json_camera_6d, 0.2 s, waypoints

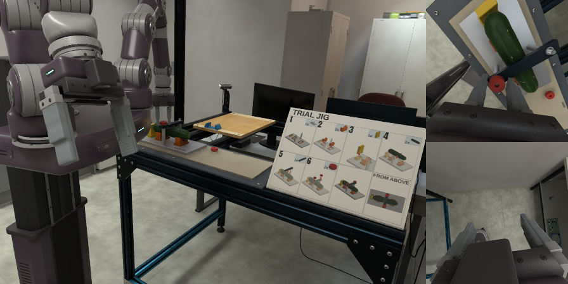R -155 11 432, 26 96 -7, -49 8 -87, 94. L -219 -90 1381, -3 95 31, 98 -3 21, 38. Base. Camera 477, 4 -95 -31
{"right": {"position": [-0.155, 0.011, 0.432], "rotation": [0.830, -0.261, -0.493, -0.492, 0.075, -0.868], "gripper": 0.094}, "left": {"position": [-0.219, -0.090, 1.381], "rotation": [-0.212, -0.310, 0.927, 0.977, -0.034, 0.212], "gripper": 0.038}, "base": [0.000, 0.000, 0.000]}

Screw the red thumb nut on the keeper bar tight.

{"right": {"position": [-0.154, 0.011, 0.432], "rotation": [0.831, -0.259, -0.493, -0.491, 0.076, -0.868], "gripper": 0.094}, "left": {"position": [-0.219, -0.089, 1.382], "rotation": [-0.864, -0.183, 0.469, 0.503, -0.249, 0.828], "gripper": 0.038}, "base": [0.001, 0.000, 0.000]}
